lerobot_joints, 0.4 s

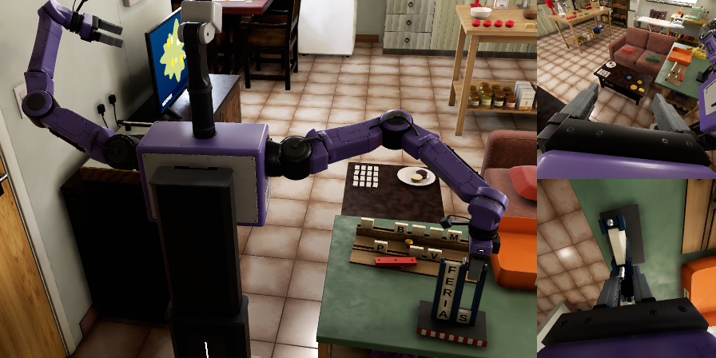R joints 118 64 -100 83 103 -91 -19, -100 -724 208, 0 0 -100, 98 -18 0, 24. L joints 148 71 70 70 117 110 -90, 480 377 652, 37 -82 -43, -93 -34 -13, 94. Torso joints 820. Base. Camera -1214 -348 1148, 85 12 -52, 12 -99 -3
{"right_j1.pos": 117.9, "right_j2.pos": 63.9, "right_j3.pos": -100.0, "right_j4.pos": 83.4, "right_j5.pos": 103.2, "right_j6.pos": -91.0, "right_j7.pos": -19.2, "right_grip.pos": 26, "left_j1.pos": 147.5, "left_j2.pos": 70.7, "left_j3.pos": 69.6, "left_j4.pos": 70.3, "left_j5.pos": 116.6, "left_j6.pos": 109.9, "left_j7.pos": -90.4, "left_grip.pos": 100, "t1.pos": 820.4, "forward.pos": 0.0, "left.pos": 0.0, "turn_left.pos": 0.0}

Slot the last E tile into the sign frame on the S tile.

{"right_j1.pos": 120.3, "right_j2.pos": 56.3, "right_j3.pos": -109.2, "right_j4.pos": 87.1, "right_j5.pos": 104.9, "right_j6.pos": -101.4, "right_j7.pos": -13.4, "right_grip.pos": 29, "left_j1.pos": 147.4, "left_j2.pos": 70.4, "left_j3.pos": 69.6, "left_j4.pos": 69.9, "left_j5.pos": 116.7, "left_j6.pos": 110.0, "left_j7.pos": -90.6, "left_grip.pos": 100, "t1.pos": 819.4, "forward.pos": 0.0, "left.pos": 0.0, "turn_left.pos": 0.0}
